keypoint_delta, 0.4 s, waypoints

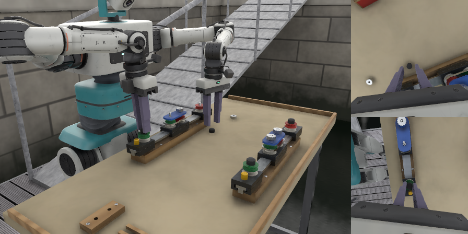R -102 357 886, 7 100 6, 64 0 -77, 21. L 132 417 1087, 0 100 0, -77 0 -63, 40. Base. Camera 463, 0 34 94, 100 1 0

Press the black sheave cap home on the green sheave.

R500497500513501484486501516 L501531499498500502499500502 B500500500
